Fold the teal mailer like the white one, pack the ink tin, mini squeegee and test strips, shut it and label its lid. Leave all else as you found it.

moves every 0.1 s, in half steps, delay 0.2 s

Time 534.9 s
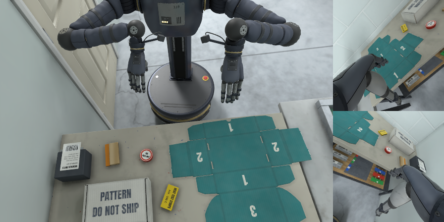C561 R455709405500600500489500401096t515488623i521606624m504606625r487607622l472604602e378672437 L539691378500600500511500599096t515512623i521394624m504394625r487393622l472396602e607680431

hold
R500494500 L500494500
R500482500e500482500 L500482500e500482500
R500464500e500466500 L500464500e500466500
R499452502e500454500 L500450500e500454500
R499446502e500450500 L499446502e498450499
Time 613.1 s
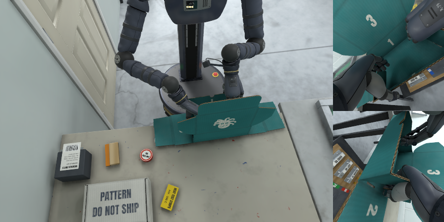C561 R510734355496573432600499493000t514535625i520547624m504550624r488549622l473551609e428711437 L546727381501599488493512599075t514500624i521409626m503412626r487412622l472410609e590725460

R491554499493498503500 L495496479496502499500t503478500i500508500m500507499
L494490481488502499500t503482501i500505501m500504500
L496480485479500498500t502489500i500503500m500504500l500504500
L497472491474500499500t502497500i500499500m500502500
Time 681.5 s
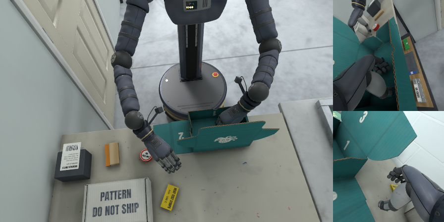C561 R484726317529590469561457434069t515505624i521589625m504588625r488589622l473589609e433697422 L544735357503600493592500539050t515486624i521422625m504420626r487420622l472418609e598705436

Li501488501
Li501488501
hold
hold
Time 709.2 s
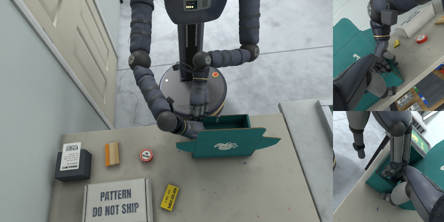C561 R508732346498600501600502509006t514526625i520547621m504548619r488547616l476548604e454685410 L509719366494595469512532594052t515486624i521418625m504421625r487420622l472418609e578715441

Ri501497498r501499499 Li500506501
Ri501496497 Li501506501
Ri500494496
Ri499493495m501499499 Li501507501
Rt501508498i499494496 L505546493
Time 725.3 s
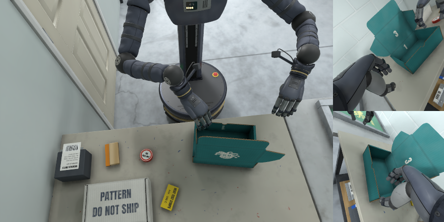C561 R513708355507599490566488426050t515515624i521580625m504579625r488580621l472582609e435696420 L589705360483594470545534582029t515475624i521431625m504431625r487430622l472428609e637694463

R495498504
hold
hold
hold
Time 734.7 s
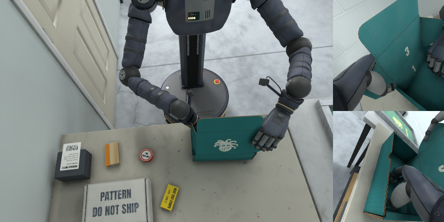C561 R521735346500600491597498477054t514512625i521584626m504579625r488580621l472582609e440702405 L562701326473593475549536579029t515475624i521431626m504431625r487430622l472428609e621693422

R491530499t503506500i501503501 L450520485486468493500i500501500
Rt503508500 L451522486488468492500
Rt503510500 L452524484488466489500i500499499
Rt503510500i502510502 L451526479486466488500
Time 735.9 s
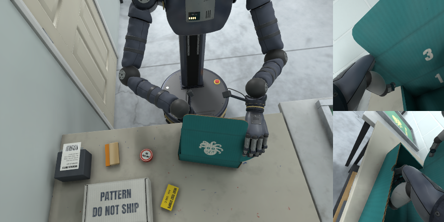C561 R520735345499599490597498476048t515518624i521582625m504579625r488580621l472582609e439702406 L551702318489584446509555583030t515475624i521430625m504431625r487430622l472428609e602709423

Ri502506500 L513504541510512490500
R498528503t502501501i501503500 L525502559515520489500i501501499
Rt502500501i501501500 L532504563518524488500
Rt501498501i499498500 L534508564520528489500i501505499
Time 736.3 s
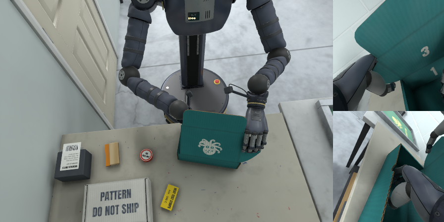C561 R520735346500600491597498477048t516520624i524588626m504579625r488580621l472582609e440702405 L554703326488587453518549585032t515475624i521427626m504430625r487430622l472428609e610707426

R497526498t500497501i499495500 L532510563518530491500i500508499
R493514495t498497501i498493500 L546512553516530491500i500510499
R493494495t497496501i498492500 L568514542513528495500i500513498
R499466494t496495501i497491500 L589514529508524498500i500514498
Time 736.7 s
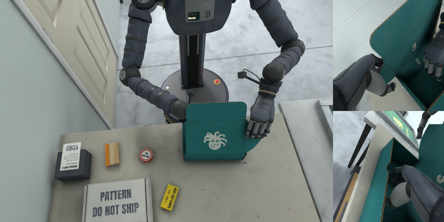C561 R521735346499600492597499477049t519519624i524587626m504579625r488580621l472582609e440701405 L561703339485593466538538585033t515475624i521423626m504431625r487430622l472428609e624701433

R506434495t498496500 L600508520503520499500i500510498
R511414495i499498499 L601502516500516500500i500499500
R508412496500502500500t500499499 L595502517500516500500i500495501
R501428503499512497500i500501500 L565502511500512500500i500494501
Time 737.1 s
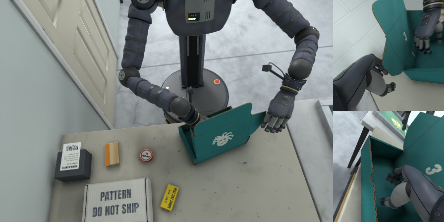C561 R521726345498600492597500477049t515514625i521579626m504579625r488580621l472582609e440699403 L578705344482594471550534580026t515475624i521437624m504431625r487430622l472428609e635696441

R489448512499526494500 L527502504
R479468517500534493500
R475482519500536493500
R478490521500536493500
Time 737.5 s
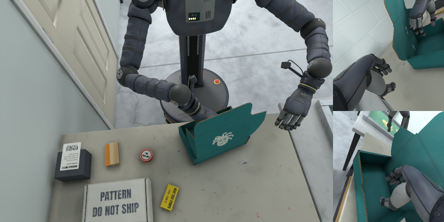C561 R521712346500600492594497465050t515514624i521579626m504579625r488580621l472582609e440694400 L589706346479594472555534576029t515475624i521431625m504431625r487430622l472428609e641691448

R481492521500536493500
R479492520500536493500
R478492519500536493500
R478492521500536493500
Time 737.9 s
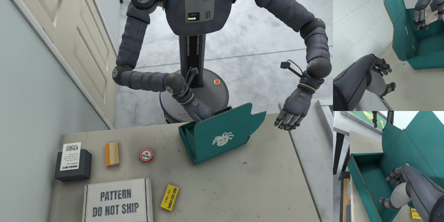C561 R516709351504600491579492439050t515514624i521579626m504579625r488580621l472582609e432698406 L589706346480594472555534576029t515475624i521431625m504431625r487430622l472428609e641691448

R478492521499536494500 L500500500
R481492521499536494500
R481492521499534494500
R485494514499524494500
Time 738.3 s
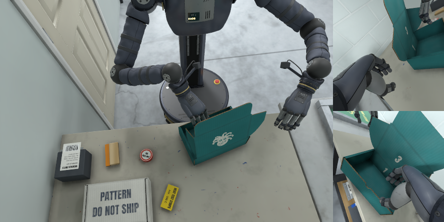C561 R511707355506599489559487420050t515514624i521579626m504579625r488580621l472582609e430701409 L589706346480594472555534576029t515475624i521431625m504431625r487430622l472428609e641691448

hold
hold
hold
hold
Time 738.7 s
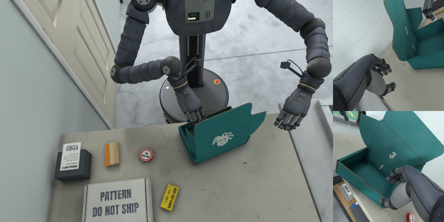C561 R509707357508599488550486414050t515514624i521579626m504579625r488580621l472582609e429703411 L589706346480594472555534576029t515475624i521431625m504431625r487430622l472428609e641691448

hold
hold
L499500504
hold
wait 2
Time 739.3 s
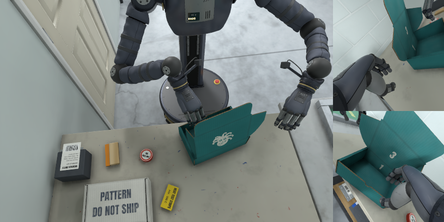C561 R509707357507599488550486415050t515514624i521579626m504579625r488580621l472582609e429703411 L589706347480594472555534576029t515475624i521431625m504431625r487430622l472428609e641691448

R505502493501486503500 L497496501503490509500t500497500i500503500m500503500r500503500l500503500
R509504487503470507500 L493494503506478519500t501492498i500504499m500502499
R511506483503462507500 L492494504507474524500t500498500i500502500m500502500
R510506485503462507500 L491494503507474524500t501492498i500504499m500502499
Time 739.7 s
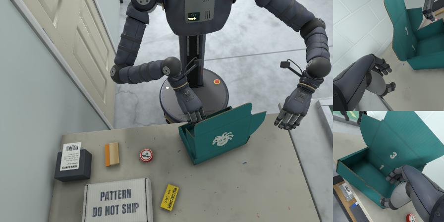C561 R510707356507599489556487418050t515514624i521579626m504579625r488580621l472582609e429701410 L589705347477593473549535579026t515474624i521433625m504433625r487432622l472430609e641692449

R510506485502464508500 L491494503507474524500t501484496i499509498m500505499
R510506485500464507500 L489492505506476523500t500499500i500501500m499500500
R510506485501464506500 L489496505507476524500t500494499i500503500m500502500
R510506485503464507500 L489494505507474524500t499511503i500494502m500497501
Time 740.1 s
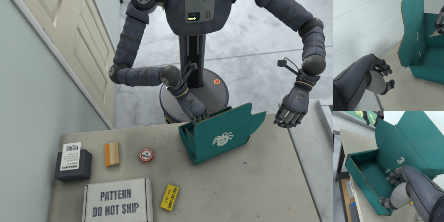C561 R512708353503600492577492436050t515514624i521579626m504579625r488580621l472582609e430697406 L586704348466590472526538589008t516461621i521440624m504436624r487433622l472431609e641695452

R510506485503462507500 L489494505507474524500i500496501
R511506483503462507500 L491494503506474523500m500498501
R510510485503464507500 L491494503506474523500t500504501
R512518486503464507500 L489494505507474524500
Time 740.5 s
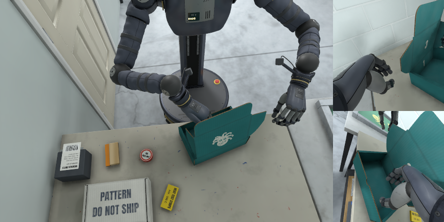C561 R514709350501600494590497456050t515514624i521579626m504579625r488580621l472582609e432695403 L584702348457585470506536593018t515468624i521436625m504434625r487433622l472431609e639698454

R509536487501468506500 L489496505507476524500
R508558488501472506500 L489494505507476524500
R505580493499484504500 L488494504509474523500
R501590498499494502500 L483494503507474522500
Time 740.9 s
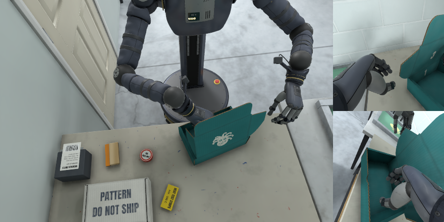C561 R516714347497600496598502481050t515514624i521579626m504579625r488580621l472582609e438692399 L582701349448578465482530594023t515472624i521434625m504434625r487433622l472431609e635704455

R499584502 L473496496506480519500
R499566502 L464496490504486515500
R500550500 L460498485
R500538500 L464500482
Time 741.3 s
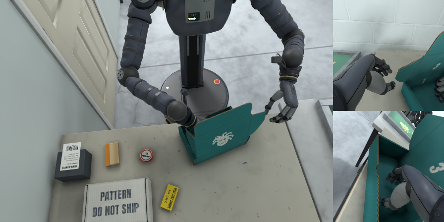C561 R517731346496600495599504489050t515514624i521579626m504579625r488580621l472582609e440698402 L578700349443571459462521590023t515472624i521434625m504434625r487433622l472431609e628711454

R496536499 L477500487
Ri500504501
Ri500505501
Rt499501500i499506501
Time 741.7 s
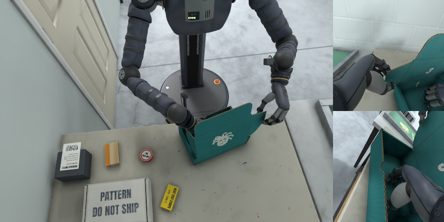C561 R518735346499600494599500489049t516514624i521576624m504579625r488580621l472582609e440700404 L570698347442569458458519589023t515472624i521434625m504434625r487433622l472431609e622714449

hold
Rt499501501i499507502 L501504496502498501500
Ri500508502 L499504494t500494500i500505500m500505500r500505500l500505500
L496504492
Ri500509501 L494504491i500505500m500505500r500505500l501505500e503496495
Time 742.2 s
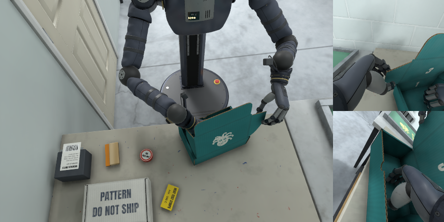C561 R518735346499600494599501489048t515514624i521576624m504579625r488580621l472582609e440700404 L571699347442569457458519589023t515472624i521434625m504434625r487433622l472431609e622714449

R494534498i500510502 Lt500495500i500505500m500505500r500505500l501505500e504496498
Rt499500500 Lt500496500i500505500m500505500r500505500l500505500
Ri500511502 Lt500495500i500505500m500506500r500505500l500505500
Lt500495500i500506500m500506500r500505500l500505500
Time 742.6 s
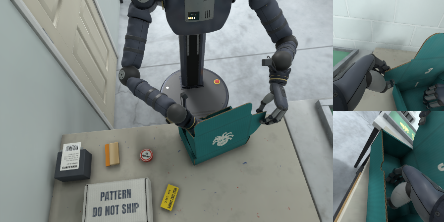C561 R517735346499600494599501489048t515515625i521576625m504579625r488580621l472582609e440700404 L570699347442569457458519589009t515465625i521441626m504441626r487440622l473438609e622714448

Ri500512500 Lt500495500i500506500m500506500r500505500l500505500
Ri500512500 Lt500495500m500502500r500505500l500505500
Rt501499499i500513500 Lt501489496i500505497m500503498r500506500l500506500
L498504496501494498500t502479491i499510495m500505497
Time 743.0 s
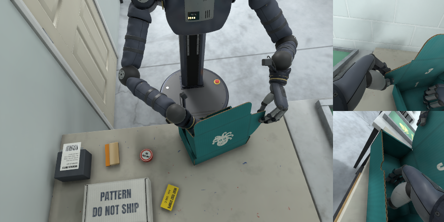C561 R517735346500600494599500489048t515515625i521577625m504579625r488580621l472582609e440700404 L570699347442569457458519589000t515462625i521446626m504447626r487447622l472444609e622714448

Ri500513501 L494504498501480498500t503471485i499514492m500507495r501505498
Ri500514501 L490504500500470500500i499514493r501506497
L488502504502466501500t503472487i498516493m501508496l500502500
L486500503502466501500
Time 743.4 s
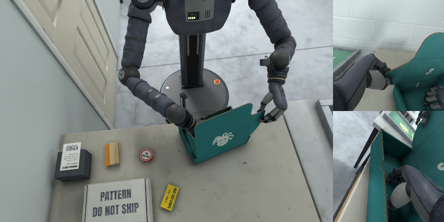C561 R517735346500600494599500489049t515514624i521577625m504579625r488580621l472582609e440700404 L569699347447570452450519584000t515459624i522447625m503447625r487449623l472449609e617717447

Ri499515501 L484500501502464501500t503473487
L483502500502464501500r502506497
L480500501502466501500
Ri500516500 L478500500502466501500
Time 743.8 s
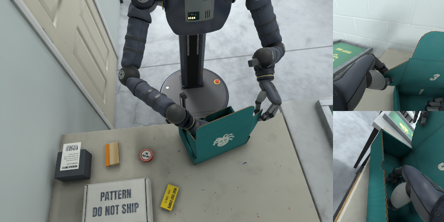C561 R517735346500600494599500489049t515514624i521577625m504579625r488580621l472582609e440700404 L567699348460570441430518569000t514459624i517447625m504447625r487449622l472451609e605722444

L478500497502466501500
Ri500517500 L476500496502466501500i503518493r500503498e441500469
L475500495502466501500e442496468
L473500494500466500500
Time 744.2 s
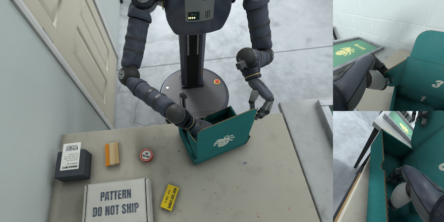C561 R517735346500600494599500489049t515514624i521578625m504579625r488580621l472582609e440700404 L563698349475570433415518550000t514459624i516446625m504448625r488451621l472451609e592723439

Ri500517500 L471500492500466500500r500501500
L476498493500474500500
Ri500518500 Lt502475488i501520491m500506497r501501500
hold
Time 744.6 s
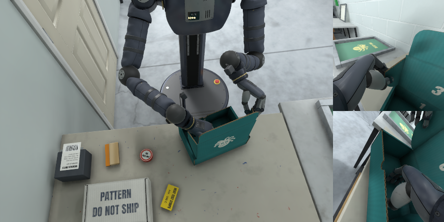C561 R517735346500600494599500489050t515514624i521578625m504579625r488580621l472582609e440700404 L559698349493570429405518527000t516458624i519444626m504448625r487453620l472451609e581722433

Rt499500501i499518501
hold
Lt502474488i503521491
Lt501487495i503512496m501503499
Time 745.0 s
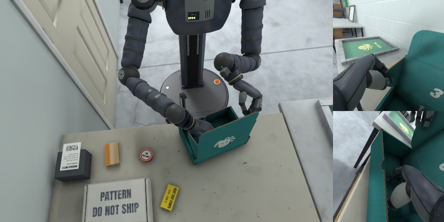C561 R517735346500600494599500489050t515514624i521578625m504579625r488580621l472582609e440700404 L559698349495570428405518524000t515458624i516445626m503449625r488453620l472451609e580722433

L497500493t499500500i499500500m501500500
Ri500519499 Lt499501500i497499500m500498500r500498500l500498500
Lt499502500i498498500m499497500r500496500l500497500
Lt500503499i499497499m499496499r500495500l499496500
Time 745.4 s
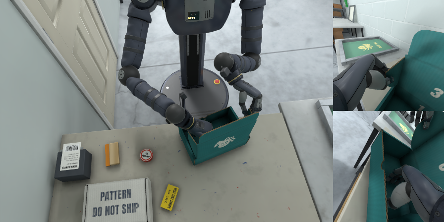C561 R517735346500600494599500489049t515514625i521578626m504579625r488580621l472582609e440700404 L558698349495570428405518524000t516460624i517443627m504448625r488453620l472451609e580722433

Ri500518498 Lt500508500i499491500m500491500r500492500l499488501
L502506494502500501500t500514500i501485499m500487500r499480502l499484501
Li503488498m500485499r499481501l501485500
Li503496499m501492500r500486500l501491499
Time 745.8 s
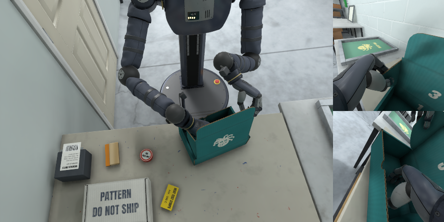C561 R517735346500600494599500489050t515514625i521579626m504579625r488580621l472582609e440700404 L558697349494570428405518525008t515463624i516439626m503442625r488447620l471446610e580722433

Rt500500499 Li503502500l501494499
Ri500514500 L491506492502504497500i502503501m501501501r500499500
Ri500513500 L475506487507510493500i502502500m500502500r500502500
Ri500513501 L461506478508516491500m500503500r500503500
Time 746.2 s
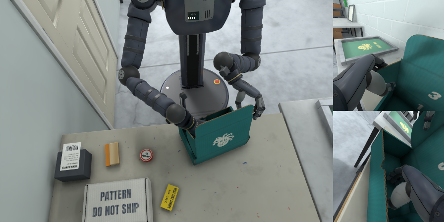C561 R517735346499600494599501489052t515514624i521582625m504579625r488580621l472582609e440700404 L558698349494570429405518525031t515475624i519429625m504429625r488427621l472429609e579722433

Rt501501500i500513501 L460506470505522496500e497490486
Ri500513501 L461508461503526499500i501506499e505492489
Rt500501501 L464508454502526501500i501510499m501507499e503492488
R495534504i502513500 L469508450500520500500i501513498m501508498e500490486
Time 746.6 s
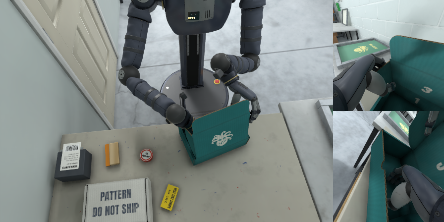C561 R517735346499600494599500489051t515514624i520580625m504579625r488580621l472582609e440700404 L553698346491573432408521534036t515475624i521423626m503426626r488429621l472428609e578720430

Ri504510500 L475510449500514500500i501517498m501509498e499488484
Rt501500500i505506500 L478510458502510501500i501519498m501509498
Ri506501501 L479510478i501519497
Ri505498501 Li500519497m500507498
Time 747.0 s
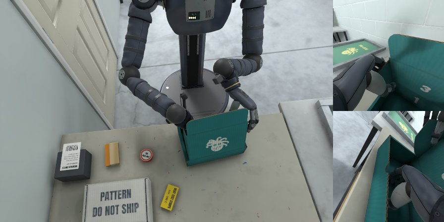C561 R517735345499600493599500488055t513514624i517589625m504579625r488580621l472582609e440700404 L549698338484573433413521544035t515475624i521422626m504428626r488430621l472428609e579718427

Rt503502500i504497501 L481512496i500519496
R498534503i504497501 Li500519496
Ri504497501
Rt501502500i503496501 L485510507503506499500i499518495m500502499
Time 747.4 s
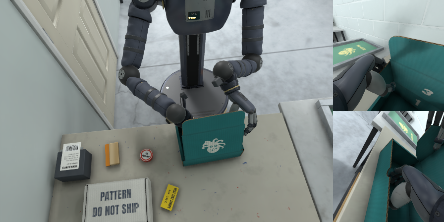C561 R517735346500600493599500488054t515513624i521586626m504579625r488580621l472582609e440700404 L548698336482572433414521546029t515475624i522428626m504434625r488430621l472428609e579718427

L480512530507510497500m500501499
Rt500501500i502498500 L476514549513512495500i499518495
Ri502500500 L474512560516516494500i499519495m500499500
Rt499501500 L477504562516520494500i499516495m500497501e511510512
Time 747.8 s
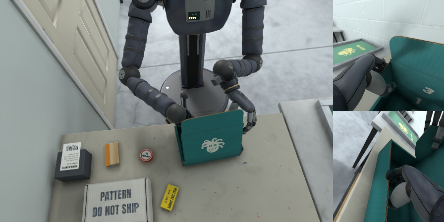C561 R518735346500600493599499488050t516514624i522579626m504579625r488580621l472582609e440700404 L547699340481574436415521549029t515475624i521428626m504435624r488430621l472428609e579719429

Rt499500500i501500500 L483500564519522494500i500507497m500496501e514506507
Ri501499501 L490496564520524492500i500501500e512502503
Ri500498501 L497496561520528492500i500495502e514500505
Rt498499500 L511498551518530491500i500488504
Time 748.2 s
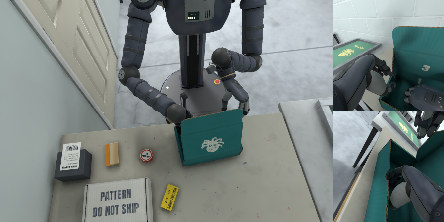C561 R518735346499600494599500488049t516516624i522581625m504579625r488580621l472582609e440700404 L542700355477582448424518562021t515475624i521447621m504432625r488430621l472428609e581721431

L533502537515530489500i500487503
Rt498498500 L550506527513530487500i500490502
Ri500498501 L560508522511532488500
R492534502 L562508518511532488500
